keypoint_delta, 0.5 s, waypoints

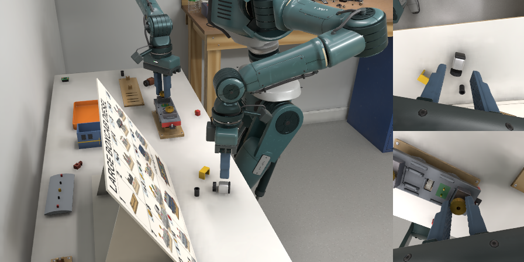R -102 549 1211, 2 100 0, -79 2 61, 22. L 69 566 824, 0 100 0, -9 0 -100, 39. Base. Camera 1485, 0 49 87, 100 0 0

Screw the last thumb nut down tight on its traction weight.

R500499500461501506538500493 L500500500 B500500500
